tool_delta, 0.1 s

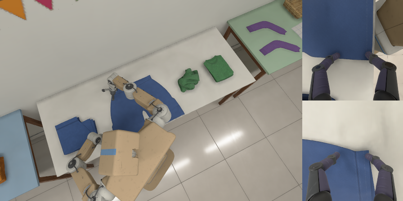R -380 1478 564, -25 97 -5, -19 0 98, 66, tips 0 -41 146, 0 41 147. L -318 1496 178, 23 97 11, 43 0 -90, 66, tips 0 42 146, 0 -41 147. Base. Camera 1512, -2 94 33, 100 2 0

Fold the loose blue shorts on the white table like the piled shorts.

R497500512500500500501t500500500i500500500 L499501502500500500501t500500500i500500500 B500500500
